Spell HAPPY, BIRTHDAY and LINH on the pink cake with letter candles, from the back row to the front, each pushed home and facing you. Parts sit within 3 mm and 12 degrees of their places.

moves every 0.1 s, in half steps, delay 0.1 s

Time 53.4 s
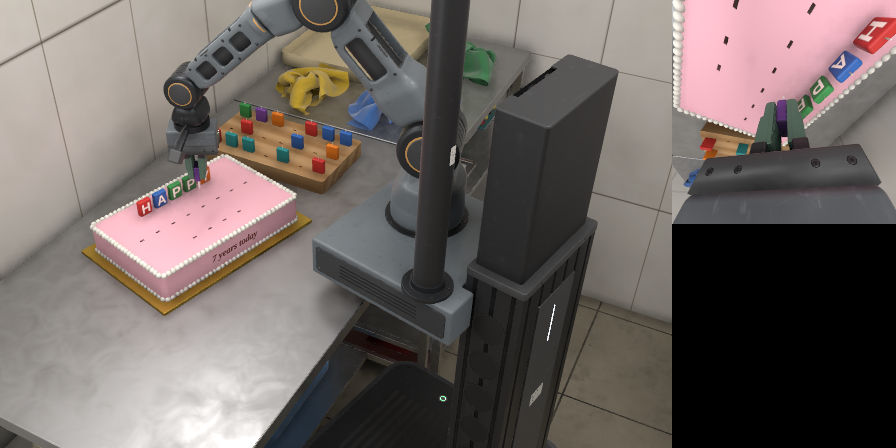C538 R431741595500600500401500511011e497641580

R433504394500564500500
R429508403500562500500
R432512417499556502500
R449510443499542502500
R468506465499526502500
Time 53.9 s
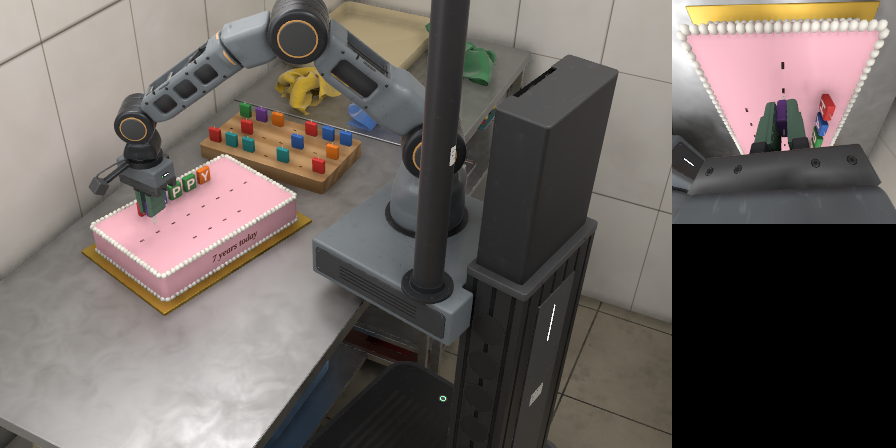C538 R414743569500600500422500562011e486651570

R484502485499512502500
hold
hold
hold
hold
R502508501
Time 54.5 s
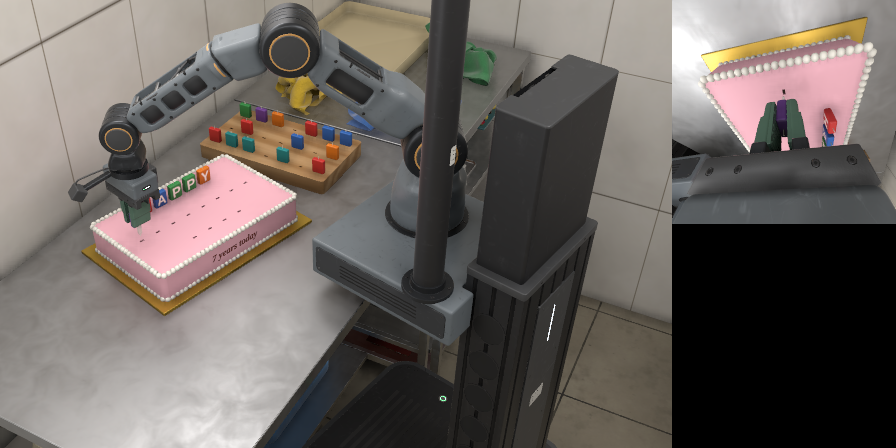C538 R411743566500600500427500569011e485652569

R502518501
R500526500
R500530500
R500530500
R500526500500502500500
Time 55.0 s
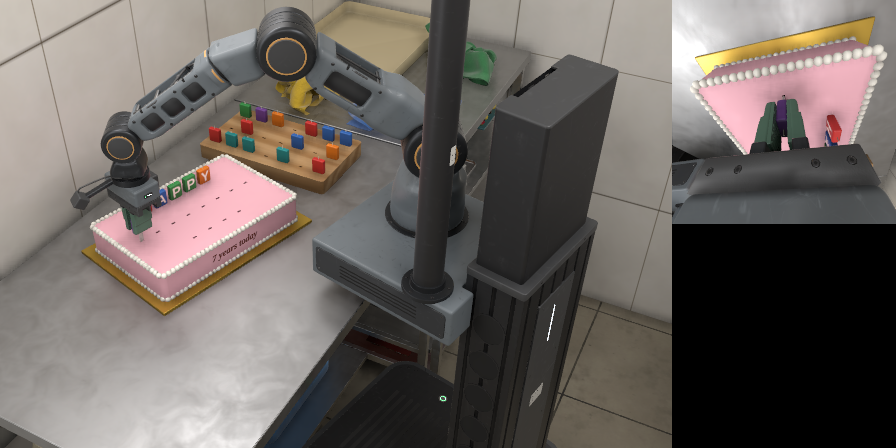C538 R411749566500600500427500569011e483655569

R500520500
R500514500500500500517
R499506502
hold
hold
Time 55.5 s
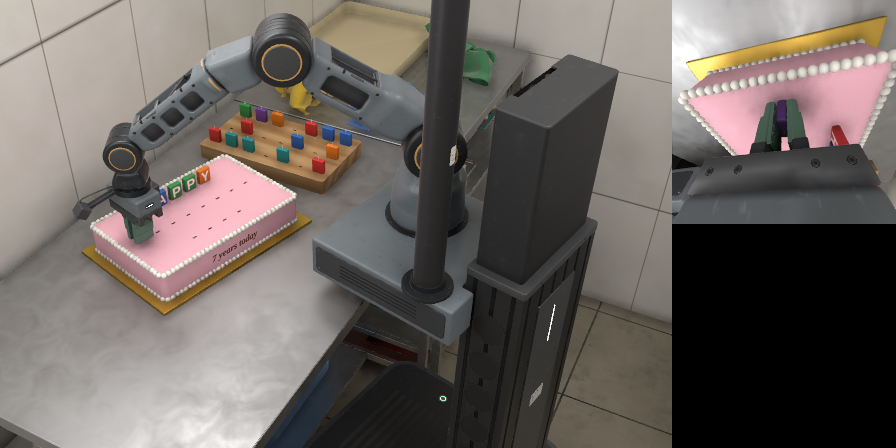C538 R411753566500600500428500569012e482657569

hold
hold
hold
hold
R500488500
R500474500
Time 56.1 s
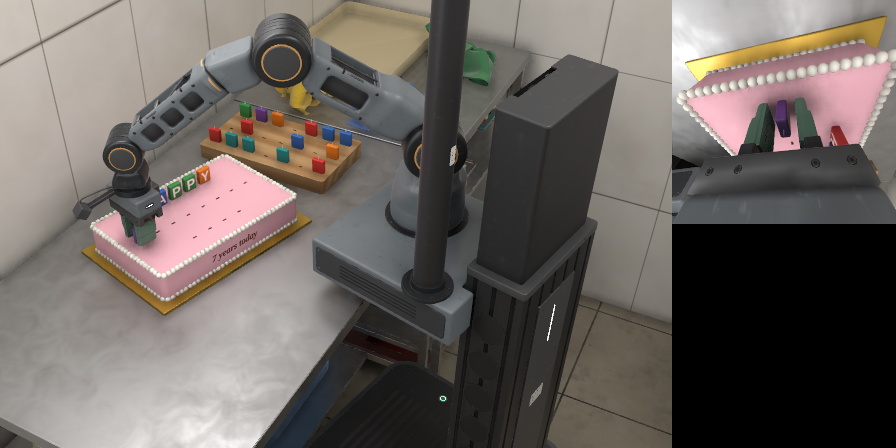C538 R411753567500600500428500569028e482656569

R502460501
R504454505500496500500
R508464524500486500500
R516480549500476500500
R527490580500460500500
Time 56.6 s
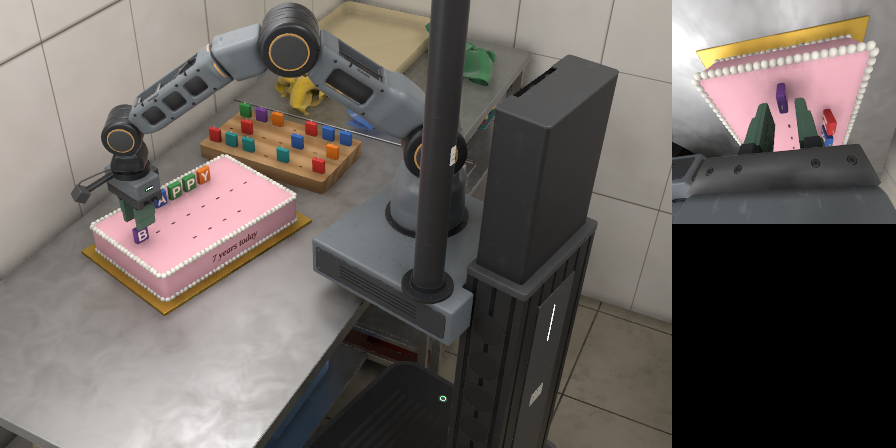C538 R412743572500600500421500561028e486651571

R536498602500446500500
R538500616500438500500
R538500616501438498500
R540500617501438498500
R540500617502436501500
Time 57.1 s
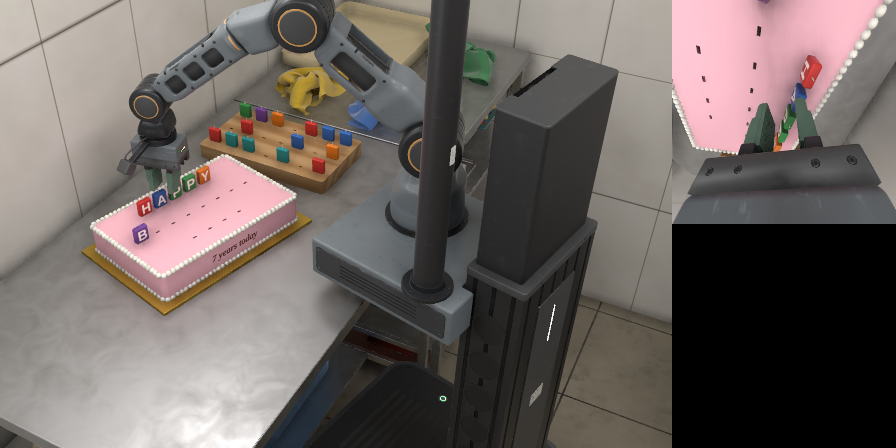C538 R422743599500600499401500517028e492647585

R541500620502434501500
R539502619503436499500
R539506619501436498500
R539510619501436498500
R540520617500436500500
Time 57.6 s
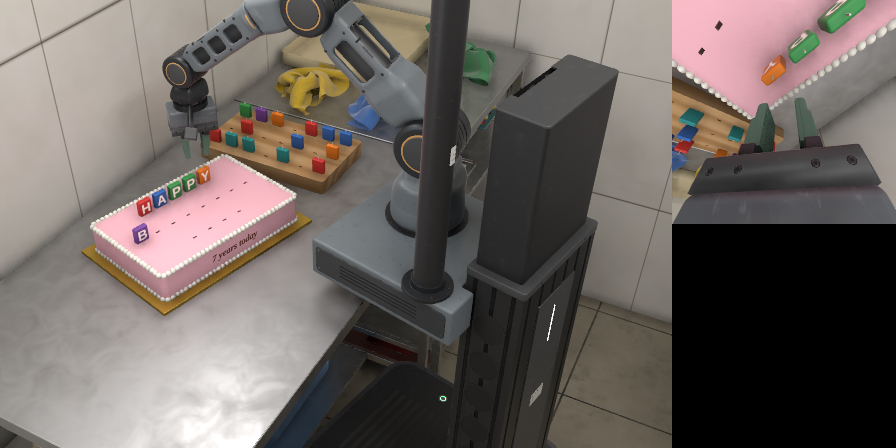C538 R432744631500600499409500458028e496649600

R540530617502436501500
R538534613502440501500
R534532601503444499500
R525526574501458498500
R515516546500474500500
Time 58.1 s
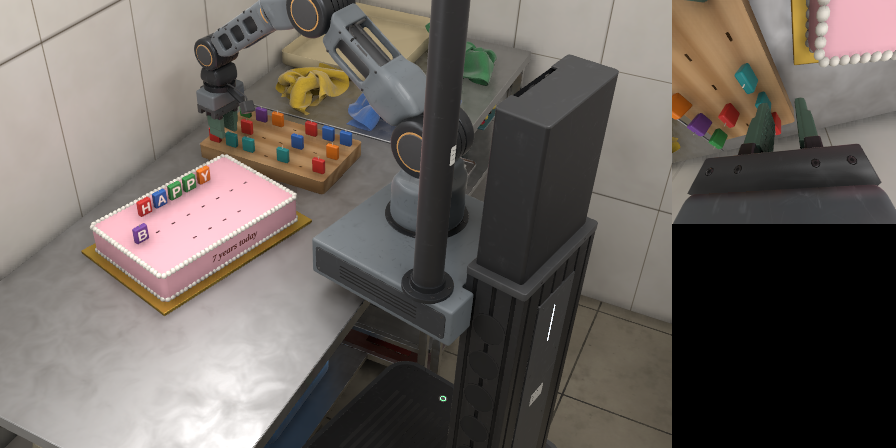C538 R443752661500600499445500417028e497658614

R506506520502488501500
R501502506
hold
hold
hold
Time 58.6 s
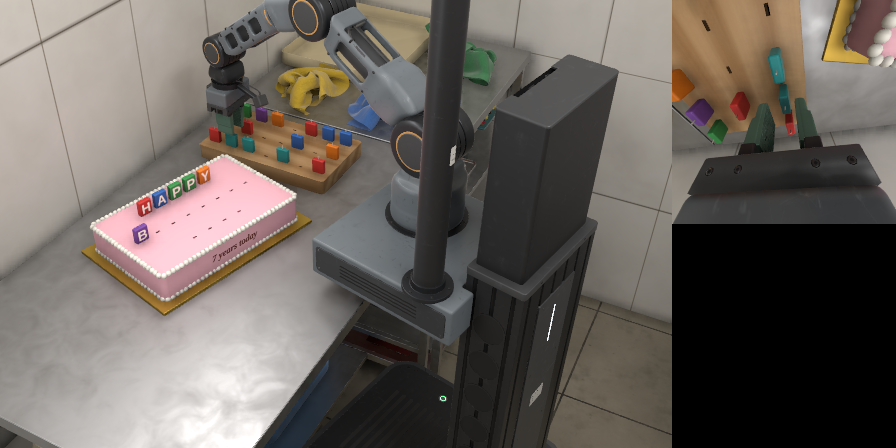C538 R444753665500600500452500412028e498660616

hold
R498498499
hold
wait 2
R500512500
R500526500
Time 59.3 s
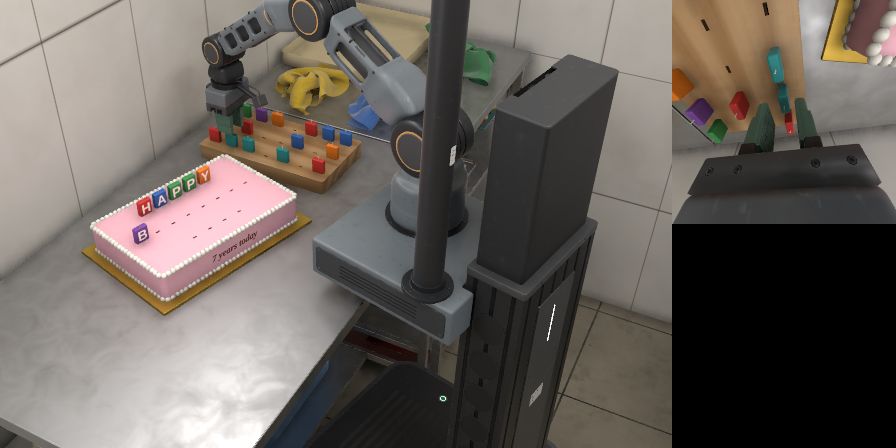C538 R444754665500600500452500412028e497660616

R500538500
R500540500500500500472
R500530500
R498516499
R500506500
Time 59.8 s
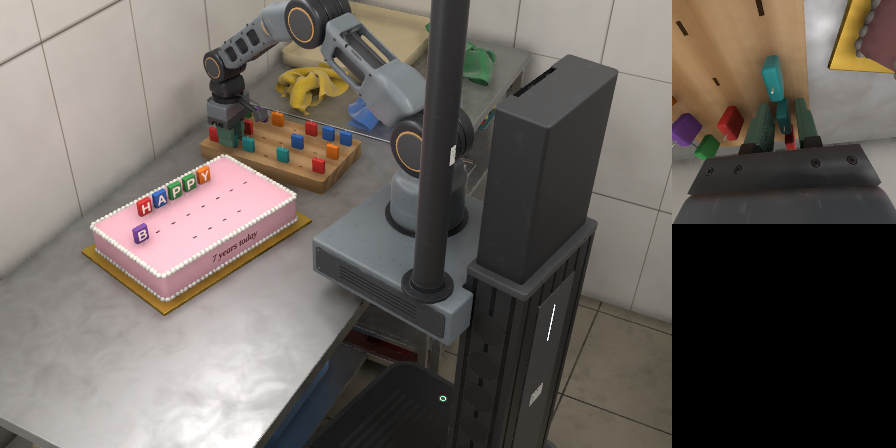C538 R444762665500600500452500412026e495664618

R500502500
hold
hold
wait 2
R500484500
R500466500
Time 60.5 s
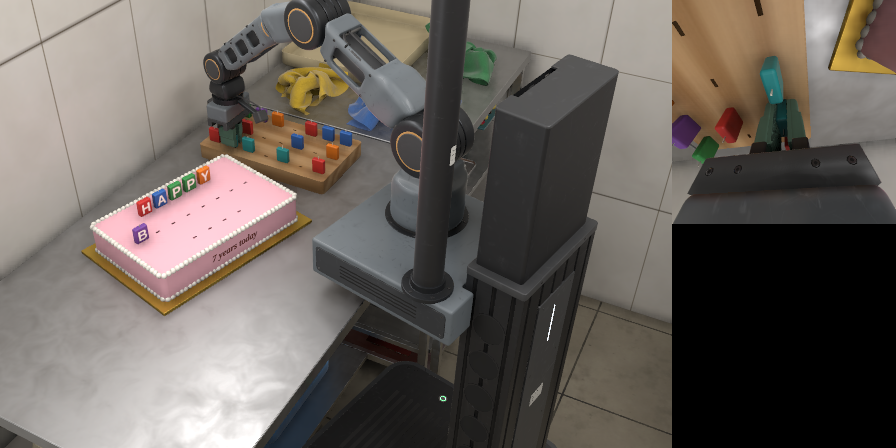C538 R444762665500600500452500412011e496664617

R501444498
R500428500
R500424500
R501434496500502500500
R499458476498512499500
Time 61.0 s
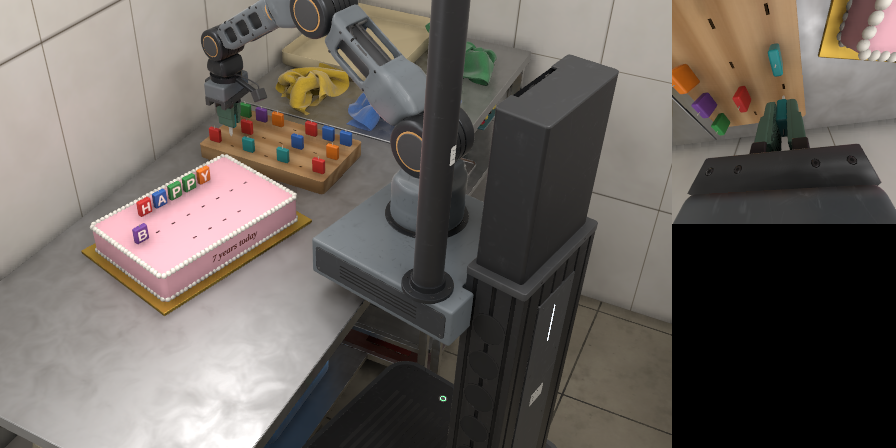C538 R444744665500600500451500413011e500655614

R499480447498524499500
R498494405500544500500
R496498368500560500500
R496500346500570500500
R495500341498574499500
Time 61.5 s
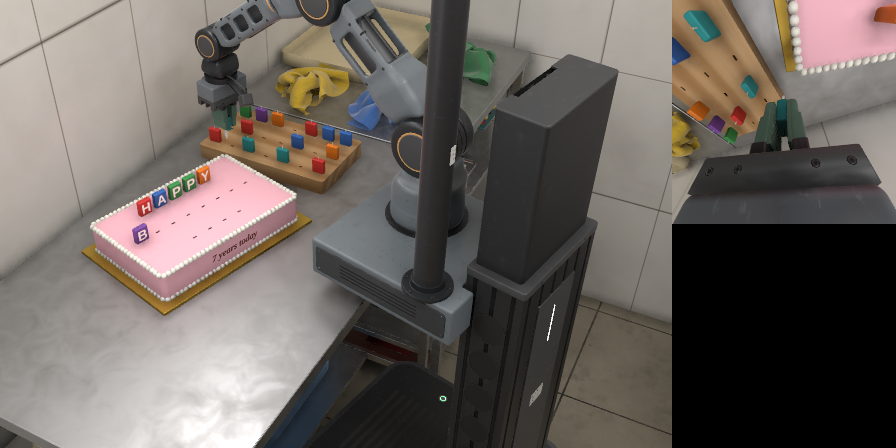C538 R443741641500600500422500437011e502643599

R495500341497574501500
R491500343497574501500
R476500355498574499500
R458500372498576499500
R437502392497576501500
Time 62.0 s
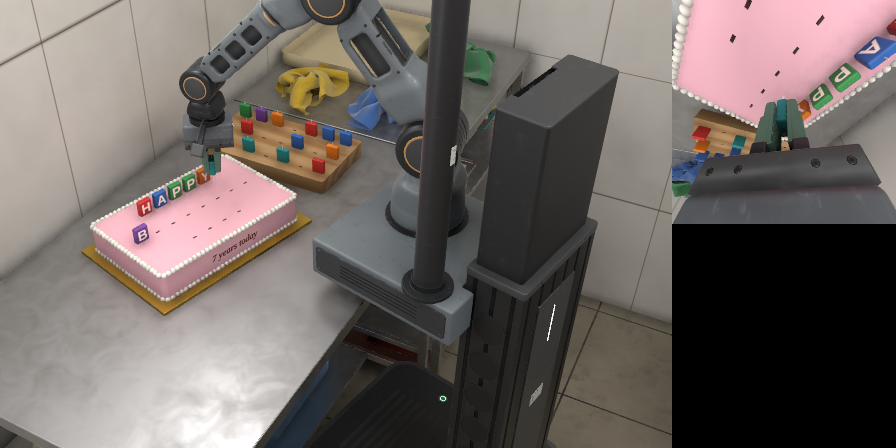C538 R439741600501600500400501502011e502638581

R423504406497574501500
R421508417499570502500
R427512426499564502500
R446510443499548502500
R465506465500530500500
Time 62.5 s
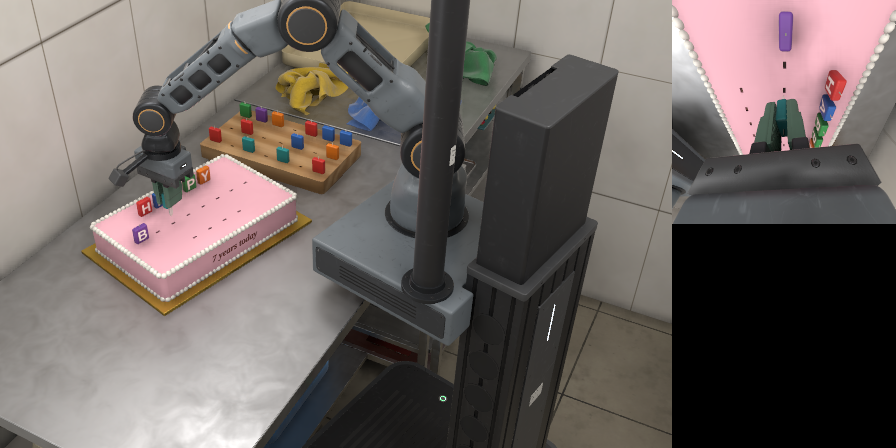C538 R420743576500600500421500562011e490646573

R483502486500514500500
hold
R500502500
hold
R500500500
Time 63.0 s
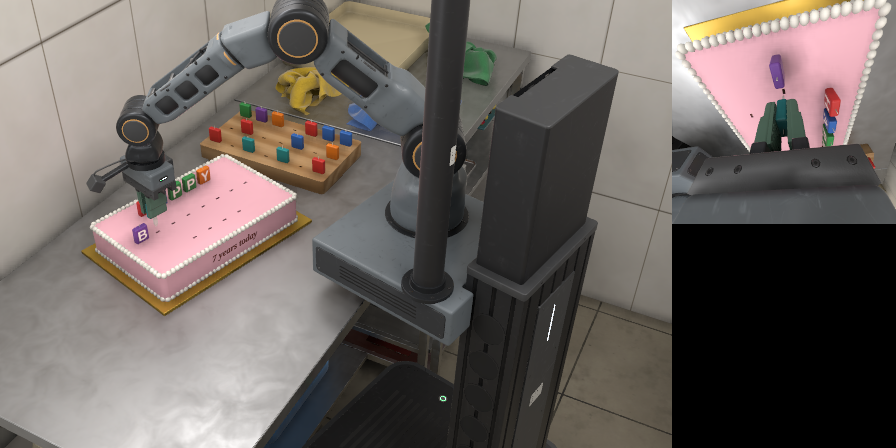C538 R417744573500600500427500569011e489648572

hold
hold
hold
R501500503
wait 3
R501508498500502500500
R501516498
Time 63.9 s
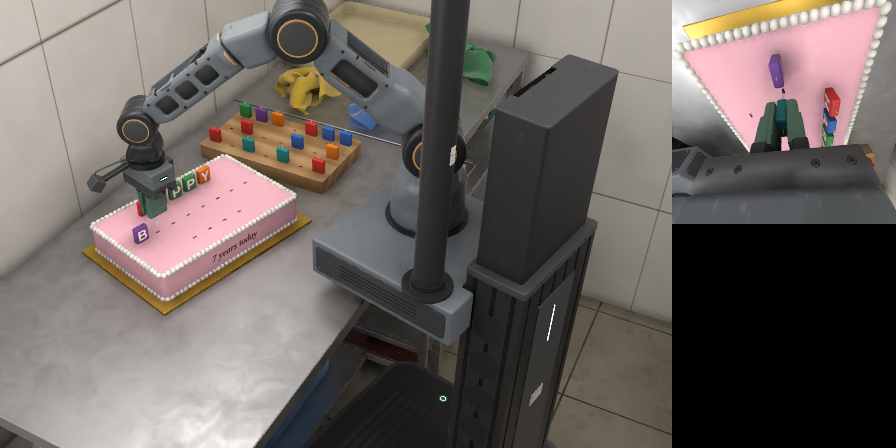C538 R417744574500600500427500569011e489648572

R501526498
R500530500
R500528500
R500526500
R500520500
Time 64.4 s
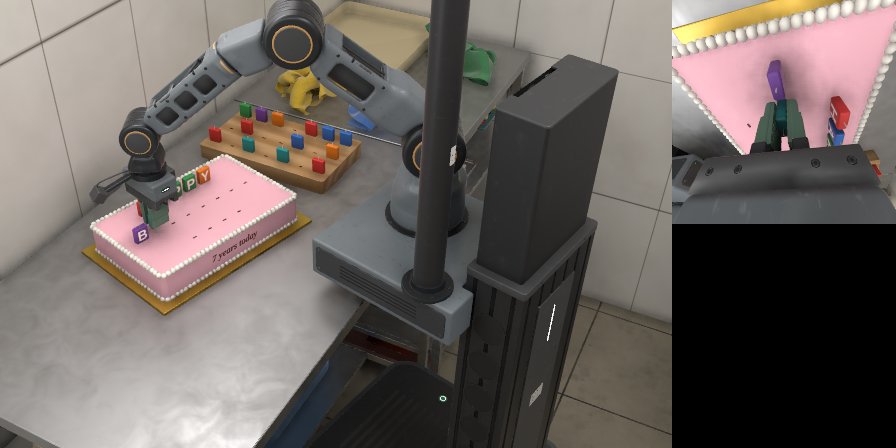C538 R417751573500600500428500569011e486651572

R500516500500500500517
hold
hold
hold
hold
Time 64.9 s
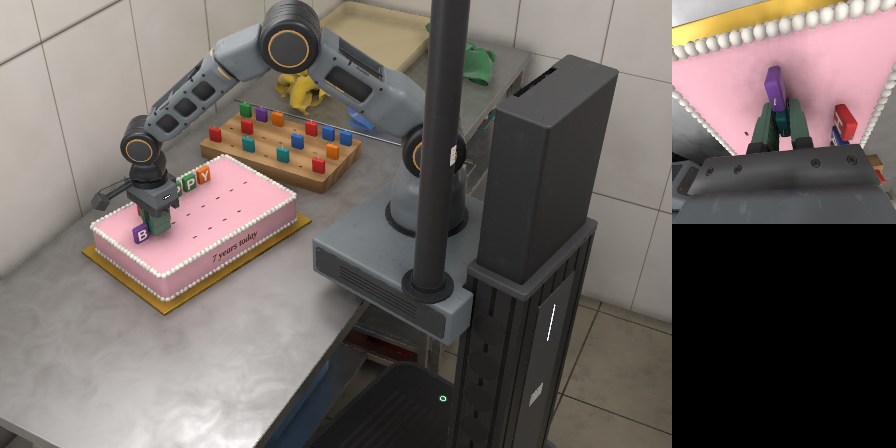C538 R417754573500600500428500569025e485652572

hold
hold
hold
R500488500
R502474501
R502460501
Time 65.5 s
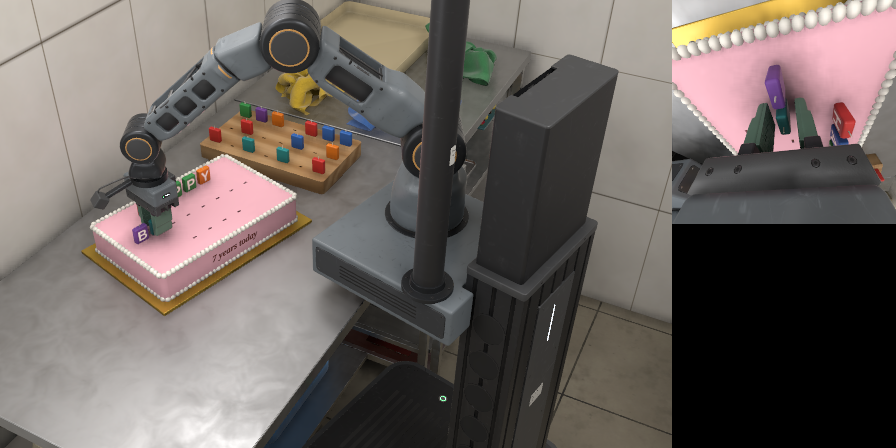C538 R417750573500600500428500569028e486651572

R503456507500498500500
R507464526500486500500
R516478551500474500500
R528492585500460500500
R536498610500446500500
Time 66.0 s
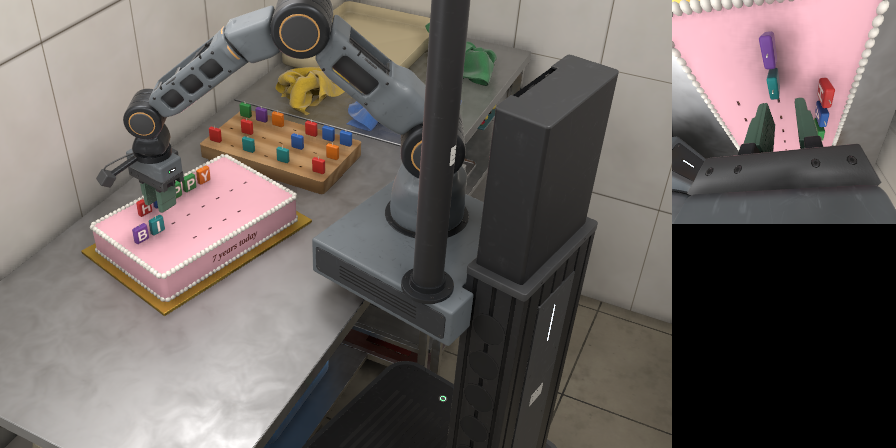C538 R422743587500600500413500550028e491646577

R540500625500438500500
R542500628500436500500
R542500628502436501500
R541502627503436499500
R541502627501436498500
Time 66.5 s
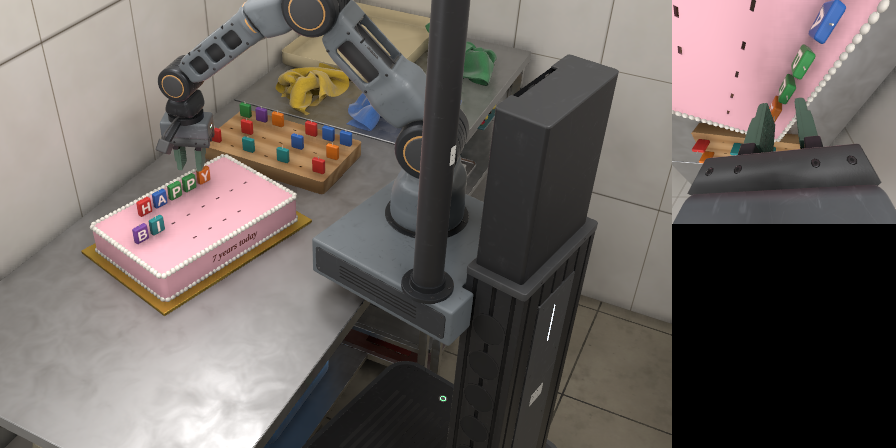C538 R432743619500600499400500498028e497645592

R541502627501436498500
R542504628502436501500
R541510627502436501500
R539522626503436499500
R541532627503436499500
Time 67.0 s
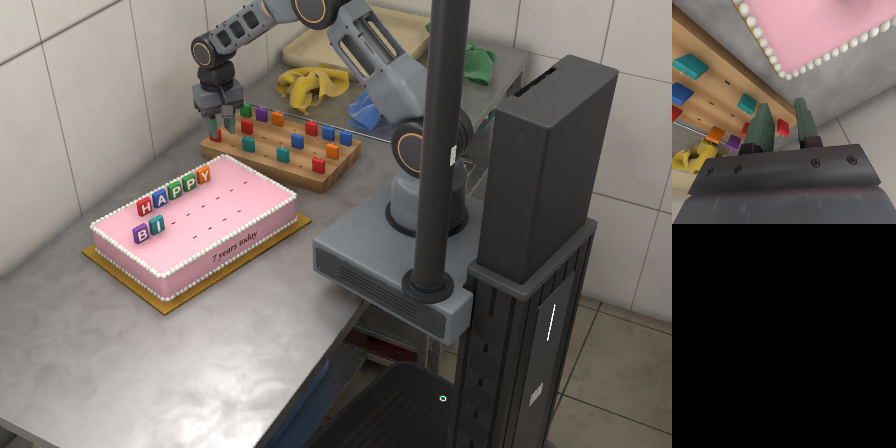C538 R443746654500600499419499442028e500651609

R539534619501440498500
R535532607501446498500
R525526581502458501500
R515516550502474501500
R506506520
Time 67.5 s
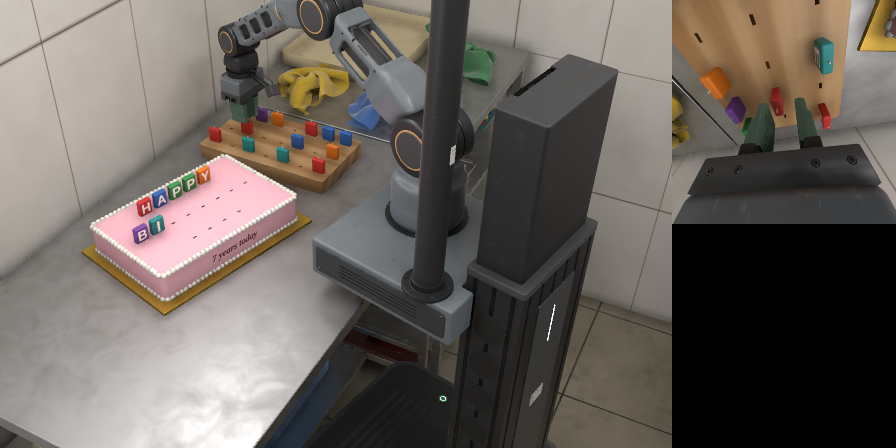C538 R452753678500600499450499413028e501663622

R501502506
R500500500500500500500
hold
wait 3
R498512499
R498526499500498500500
